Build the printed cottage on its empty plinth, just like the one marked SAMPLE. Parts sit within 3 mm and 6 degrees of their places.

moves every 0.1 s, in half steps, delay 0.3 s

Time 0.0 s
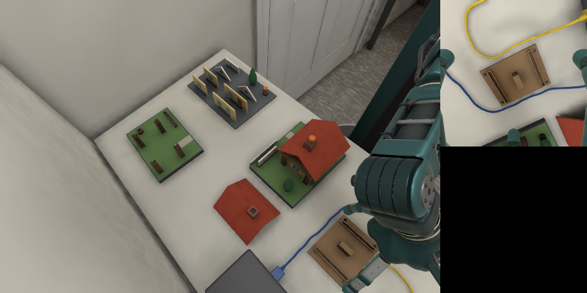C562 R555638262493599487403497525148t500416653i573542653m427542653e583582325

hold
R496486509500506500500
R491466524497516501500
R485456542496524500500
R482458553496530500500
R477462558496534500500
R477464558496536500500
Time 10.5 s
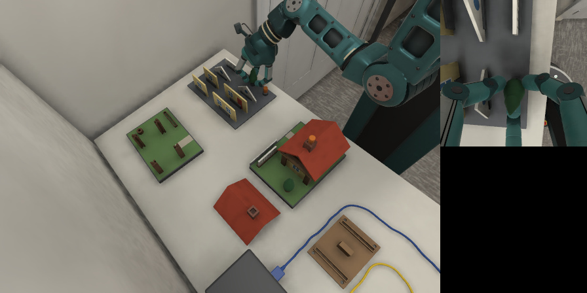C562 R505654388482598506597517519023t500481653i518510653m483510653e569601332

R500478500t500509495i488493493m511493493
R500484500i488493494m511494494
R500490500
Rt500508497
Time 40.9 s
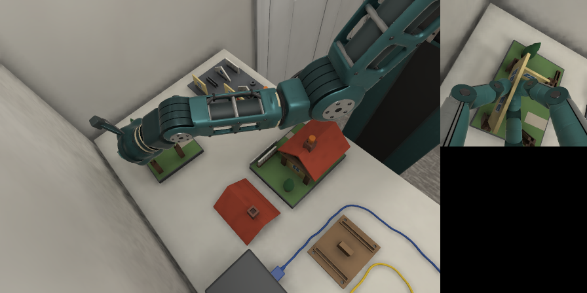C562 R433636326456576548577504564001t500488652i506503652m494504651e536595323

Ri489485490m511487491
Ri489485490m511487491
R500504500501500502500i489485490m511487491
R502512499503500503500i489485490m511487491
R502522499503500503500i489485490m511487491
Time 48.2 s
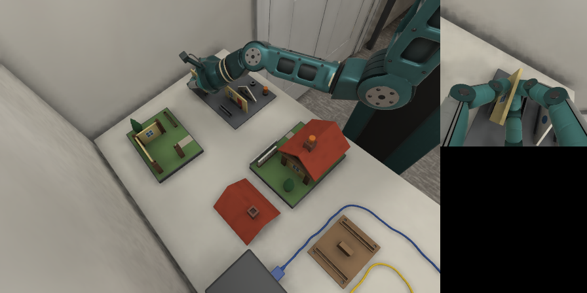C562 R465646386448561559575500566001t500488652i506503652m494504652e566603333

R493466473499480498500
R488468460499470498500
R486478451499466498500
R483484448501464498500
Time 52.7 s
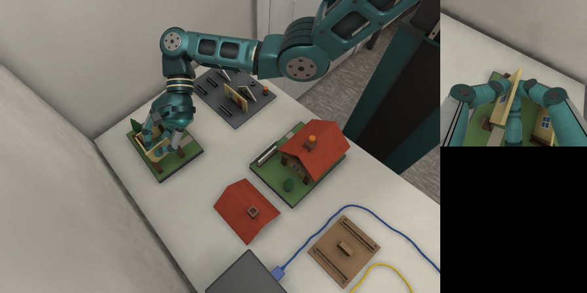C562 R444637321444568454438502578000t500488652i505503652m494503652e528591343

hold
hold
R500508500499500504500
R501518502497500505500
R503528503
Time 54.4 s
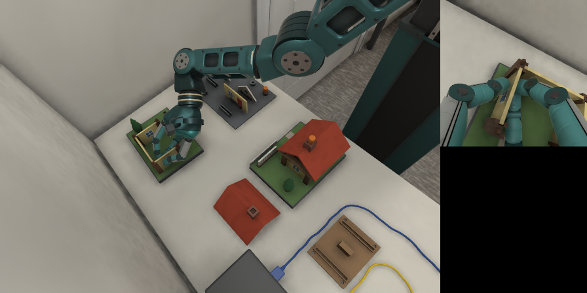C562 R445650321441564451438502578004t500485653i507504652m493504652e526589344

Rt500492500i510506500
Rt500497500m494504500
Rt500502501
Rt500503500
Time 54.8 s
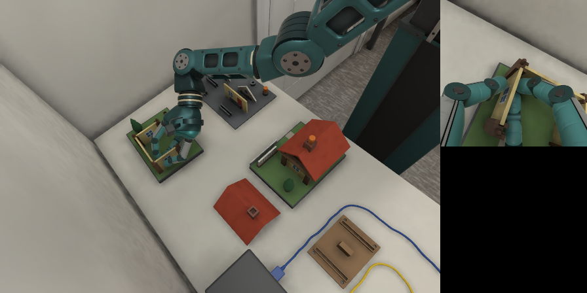C562 R445650321441564451438503578019t500478652i514508652m486508652e526589344

hold
hold
R500468500
R503436503500502500500
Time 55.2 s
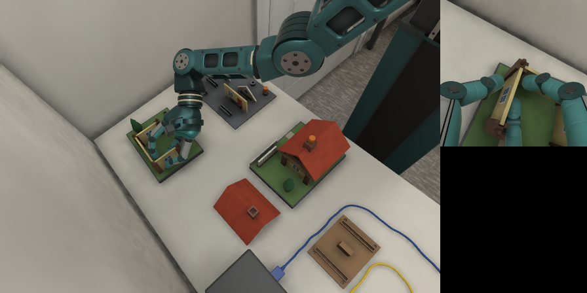C562 R445650321441564451438503578026t500478653i518511652m482510652e526589344

R519432515501514498500
R534446528501528498500
R543468534501534498500
R542486536499536498500
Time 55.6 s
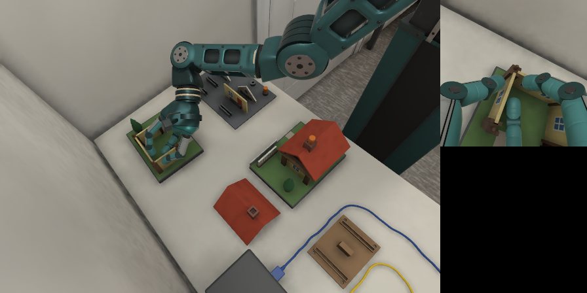C562 R445641322440564453440502580026t500479652i519511652m482510652e533593343

R541496538499538496500
R540500538499538496500
R540502538501536498500
R540502536501536498500
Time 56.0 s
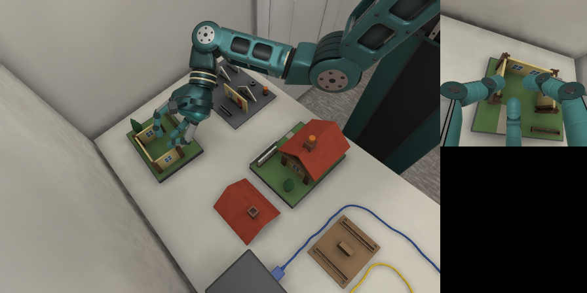C562 R454635330432566469462503592026t500479652i519511652m482510652e549600339

R542500536501536496500
R540500538501536496500
R540502538501536498500
R538502535501536498500
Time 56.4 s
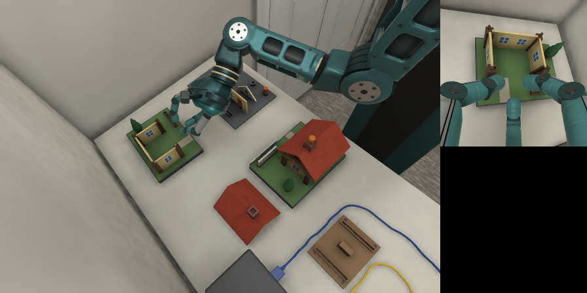C562 R462636339428568489489504599026t500479652i519511652m482510652e563603334

R540500536501536496500
R540500538501536496500
R540500538501536496500
R538500537501536496500
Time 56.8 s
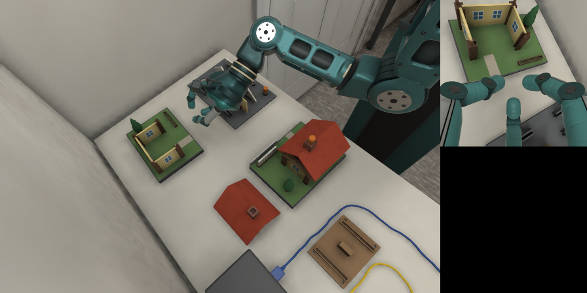C562 R471636348429570509516504599026t500479652i519511652m482510652e574603328

R538502537501538496500
R538502537501538496500
R538500535501536498500
R538502537501536498500
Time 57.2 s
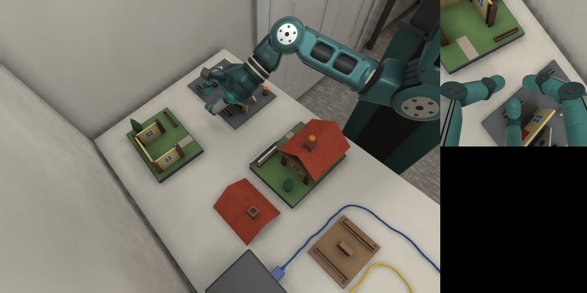C562 R480636357437572528543503590026t500479652i519511652m482510652e582602324

R536508537501534496500
R533514532501530496500
R523522521501522498500
R511526511501512498500
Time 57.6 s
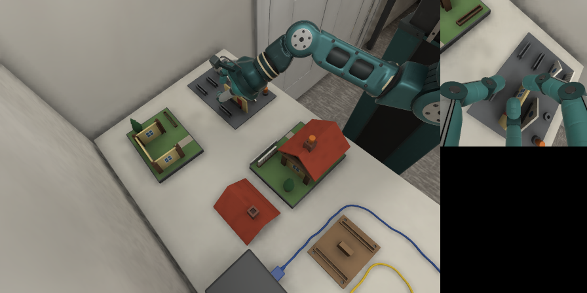C562 R489636365448574544566502575026t500479652i519511652m482510652e587601320

R503518503
hold
R500500500
hold
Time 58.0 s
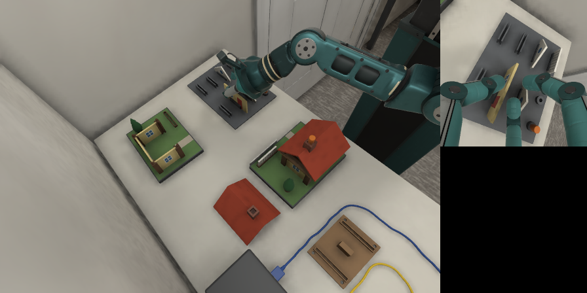C562 R493641370456575550575500566026t500479652i519511652m482510652e589600319

R500504500
R500524500
R501546502
R501546502
R500534500
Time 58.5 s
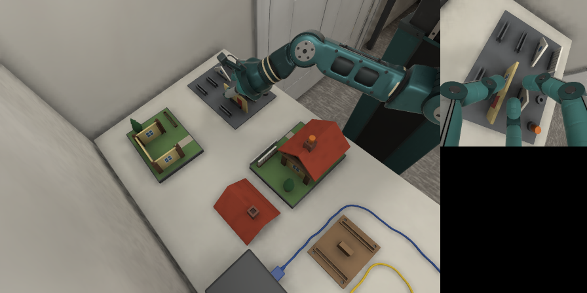C562 R493642370456574550575500566026t500479652i519511652m482510652e589600319

R501518498
R500506500
hold
R500500500t500503500i498499500m501499500
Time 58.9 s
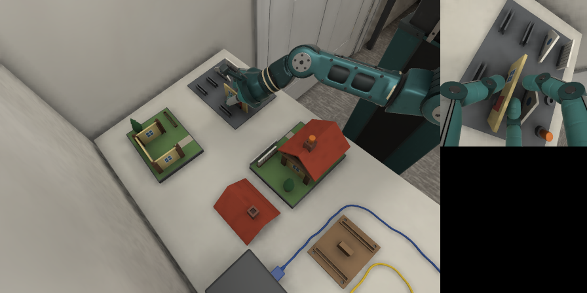C562 R493651370456574550575500566026t500479652i519511652m482510652e589601320

Rt500505500i496498500m503498500
hold
Rt500505500i496498500m503498500
Rt500505500i496498500m503498500
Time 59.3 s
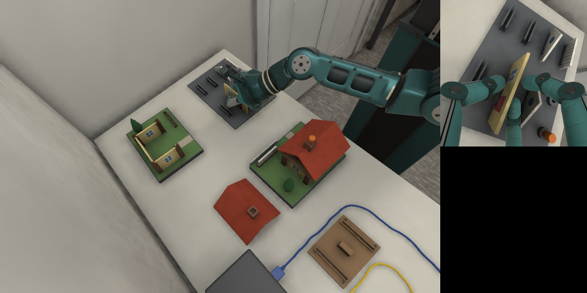C562 R493651370456574550575500566022t500481652i517510652m483510652e589601320

Rt500505500i496498500m503498500
Rt500505500i496498500m503498500
Rt500500499i496498500m504498500
R500498500t500499500i495497500
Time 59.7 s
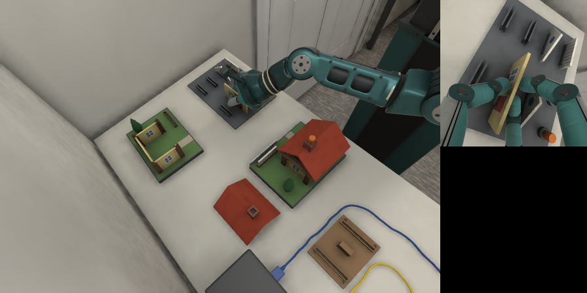C562 R493651370456574550575500566012t500487653i513507652m486508652e589601320

R500488500m504498500
R500476500i495497499m504498500
R500474500i499500499m504498500
R500480500m504498500
R500488500m505497500
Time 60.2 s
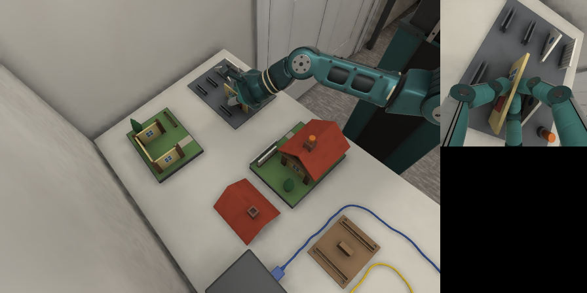C562 R493649370456574550575500566007t500486653i509505653m490506652e589601319

Rt500508497i492495496m507496496
Rt500514493i484491491m514492490
Rt500518490i479488486m519489485
R496496499
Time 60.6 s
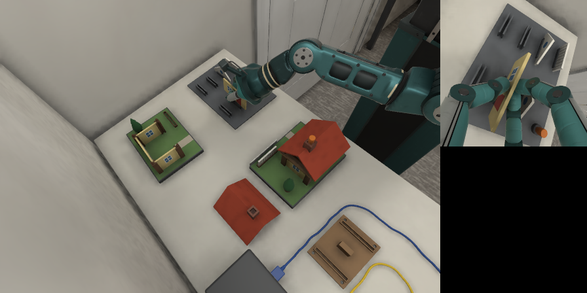C562 R493646370456574550575500566005t500485653i509505652m493504653e589600319

R484480490t500517491
R467462477499500498500
R446460463495500495500
R428466452493500496500
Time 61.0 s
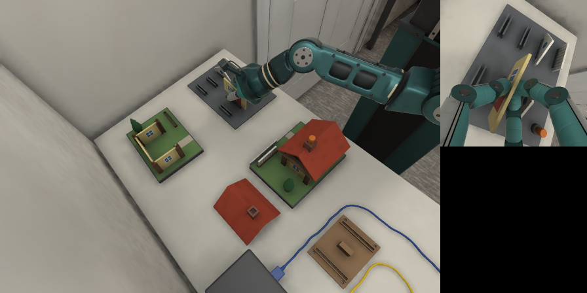C562 R493645369456574550575500566001t500488652i506503652m494503652e589601320

R421472448493500496500
R421474446493500494500i481489486
R421474446493500494500
R421476446493500496500
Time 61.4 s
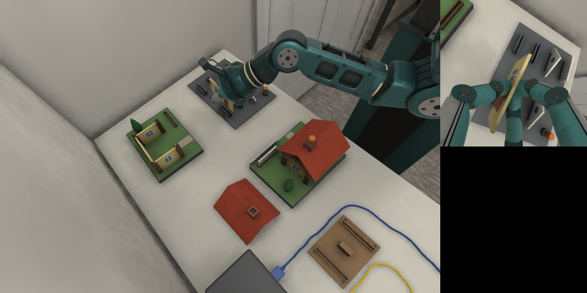C562 R480637361458577548575500566001t500488652i506503651m494503652e578603328

R421478446493500496500
R421480446493500496500
R425486449493500496500
R433496455493500496500
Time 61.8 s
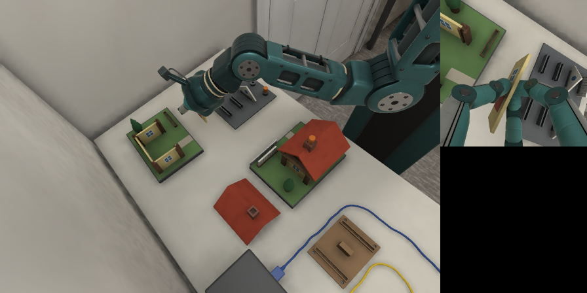C562 R463632349462581544576500565000t500488652i506503651m494503652e559602330

R460512471
R485522488498500499500
R499516498
hold
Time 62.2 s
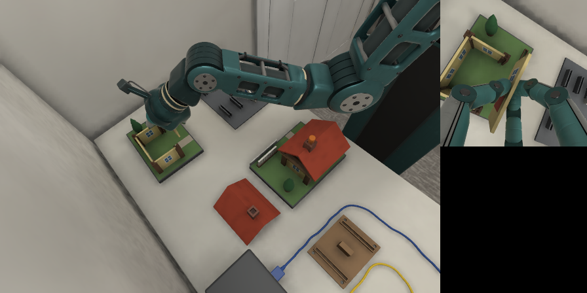C562 R447630338465584541576500565000t500488652i506503651m494503652e544599329

R502502501
hold
hold
hold
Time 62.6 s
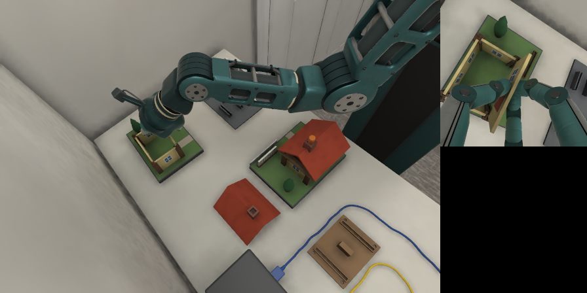C562 R447633337465585540576500565000t500488652i506503651m494503652e544599329

R502502501499500504500
R502504501498500506500
R500504500
R498504499499500502500
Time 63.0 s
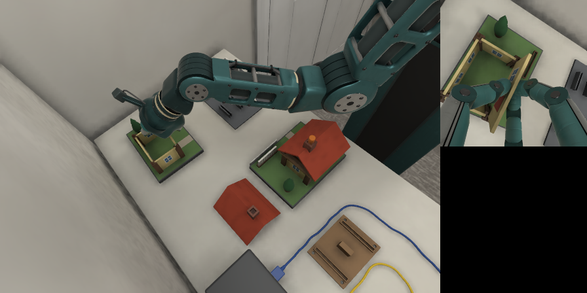C562 R446633337465584540576501565000t500488652i506503651m494503652e545599329

R500504500
R502504501
R501502502
R499502502
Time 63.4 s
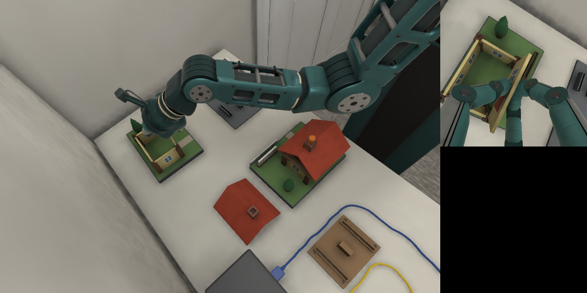C562 R446634337463584540576503565000t500488652i506503651m494503652e546600329

R498502501
R496504499
R500504500
R502502501
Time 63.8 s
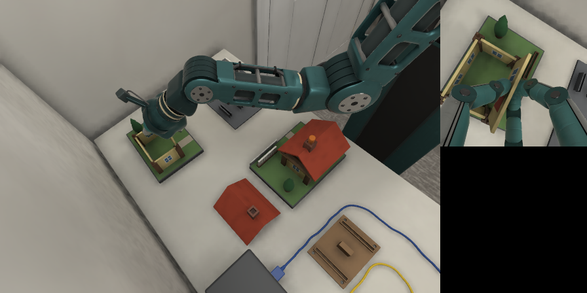C562 R446635338463584540576503565000t500488652i506503651m494503652e546600329

R502504501502500501500
R502506499503500503500
R501506498
hold
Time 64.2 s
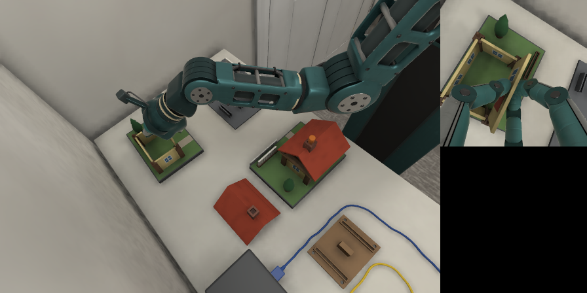C562 R446636338463584540576503565000t500488652i506503651m494503652e547600329

hold
hold
R501506498502500501500
R502516499503500503500
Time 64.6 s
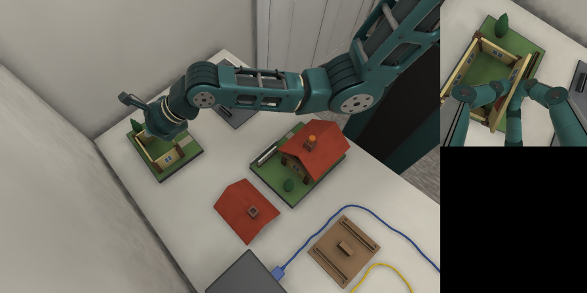C562 R447637338462583541576503565000t500488652i506503651m494503652e547600329

R502528499503500503500
R501534498
R500540500
R500540500
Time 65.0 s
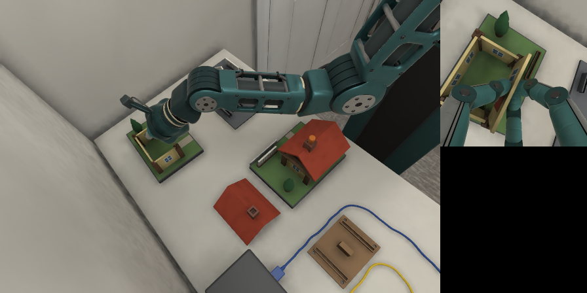C562 R447640337461582542576503565000t500488652i506503651m494503652e548600328

R502530501
R502518501t500513493i485491490m514492490
R500508500t500504498i495497497m505497497
Rt500499500i501500500m499500500
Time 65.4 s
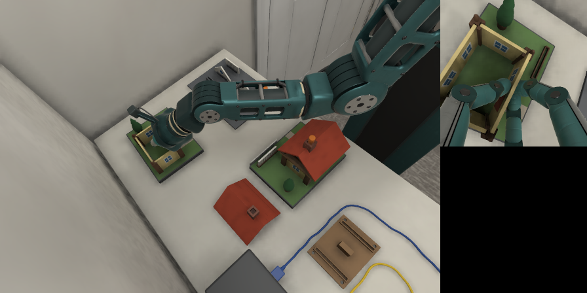C562 R447648337461581543576503565000t500488652i506503651m494503652e549600328

Rt500499500i501501500m499501500
R500502500t500499500i501501500m498501500
Rt500498500i502501500
Rt500495500i506504500m494504500
Rt500490499i512507500m488507500
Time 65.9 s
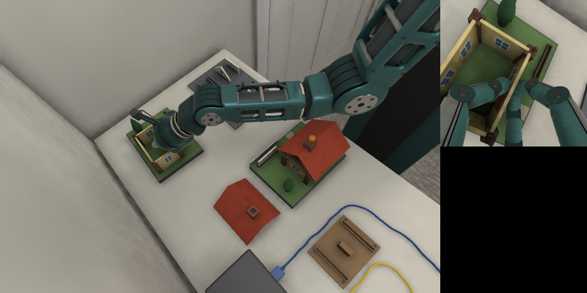C562 R447649337460581543576503565004t500485653i507504652m493504652e549600328

Rt500494499i510506500m489506500
Rt500498500i506504501m493504501
hold
hold
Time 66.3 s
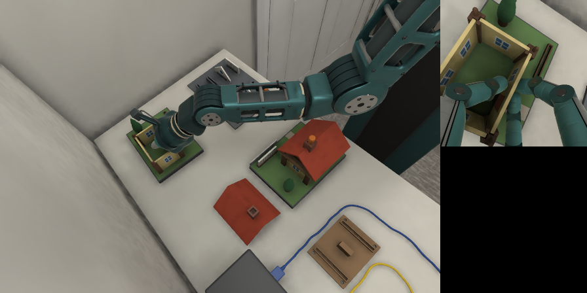C562 R447649337461581543576503565020t500478653i515508652m486508652e549600328

R502466499m501500500
R510434494499496498500t500498500i502501500m499501500
R535434476496488493500
R561452457491482487500
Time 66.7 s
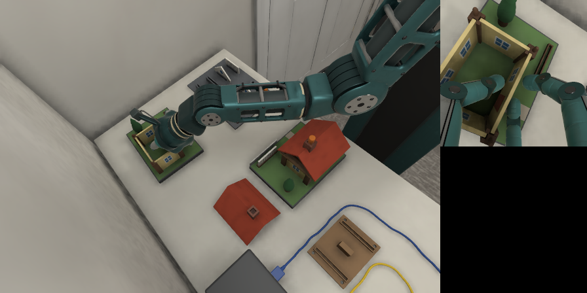C562 R447648337461581543576503565027t500478653i519511652m481511653e549600328

R579472445490476485500
R584490442488474482500
R584500442488474482500
R585504440488474482500
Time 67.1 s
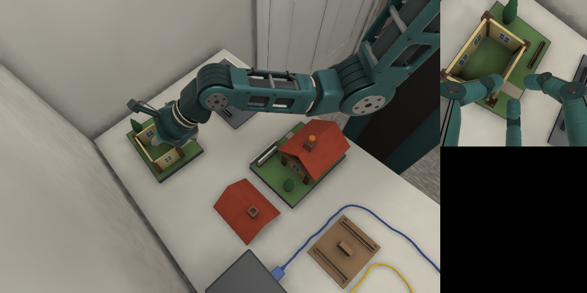C562 R456636330461586535569502572030t500476653i520512652m480512653e556602329

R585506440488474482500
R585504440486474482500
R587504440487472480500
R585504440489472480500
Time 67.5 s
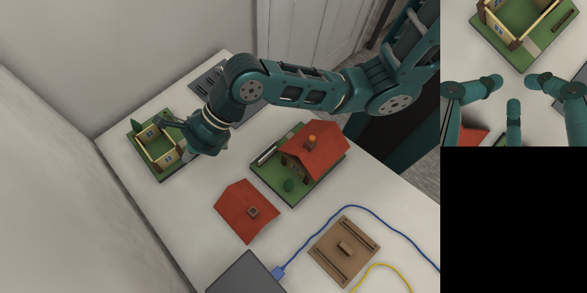C562 R475635317467592520553501585030t500476653i520512652m480512653e567603329

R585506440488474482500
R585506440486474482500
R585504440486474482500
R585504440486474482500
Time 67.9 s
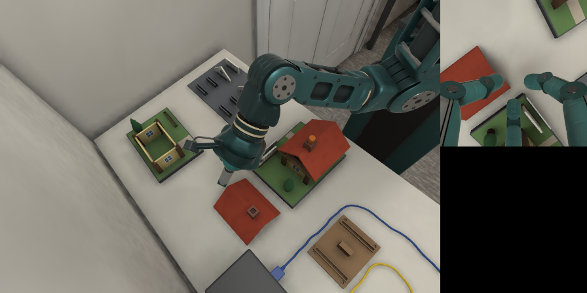C562 R494636304477597506535503594030t500476653i520512652m480512653e575603331

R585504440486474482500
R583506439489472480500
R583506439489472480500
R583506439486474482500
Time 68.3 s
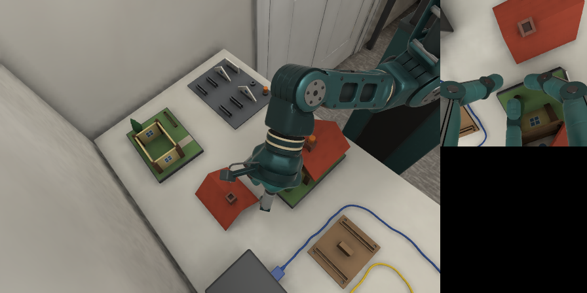C562 R511637292487599495519508598030t500476653i520512652m480512653e580603333

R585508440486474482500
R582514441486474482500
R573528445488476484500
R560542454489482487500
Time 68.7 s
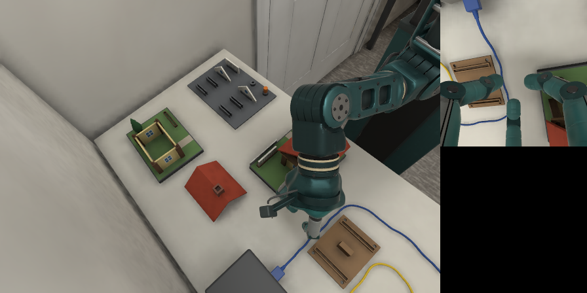C562 R532638277504599484498516599030t500476653i520512652m480512653e582602338

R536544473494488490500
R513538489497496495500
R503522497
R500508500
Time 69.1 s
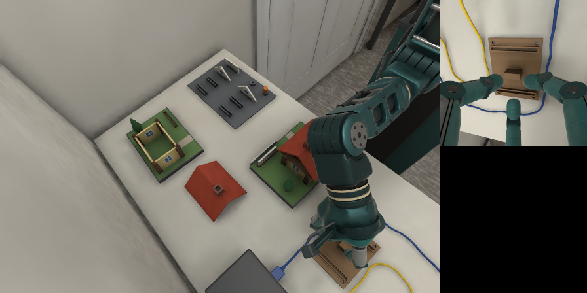C562 R547645266518596479484524596030t500476653i520512652m480512653e581602340

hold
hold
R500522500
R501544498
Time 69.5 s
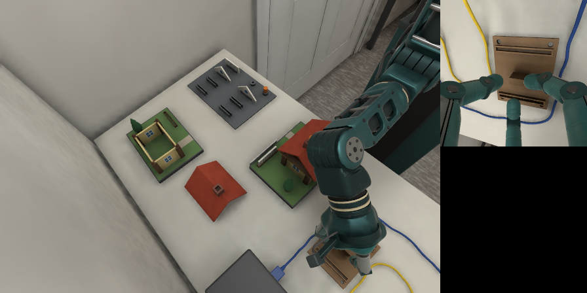C562 R548649265519596478484525595030t500476653i520512652m480512653e581602340

R502542499
R500528500
R499516502
hold
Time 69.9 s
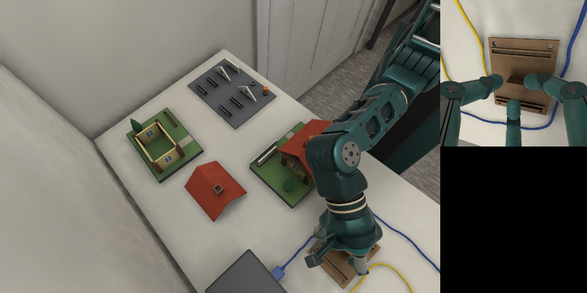C562 R548655265519596478484525596030t500476653i520512652m480512653e581602340

hold
Rt500504500i498499501m503498500
Rt500506500i496498501m505497500
Ri496498500
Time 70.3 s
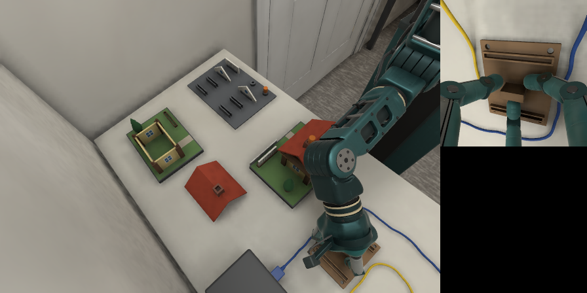C562 R548657265519596478484525595030t500476653i520512652m480512653e582602340

Rt500506500i495497500m505497500
Rt500506500i495497500m505497500
Rt500504500i495497500m501499500
R500498500t500504498i495497498m506496497
R500492500t500512493i486492491m517490490
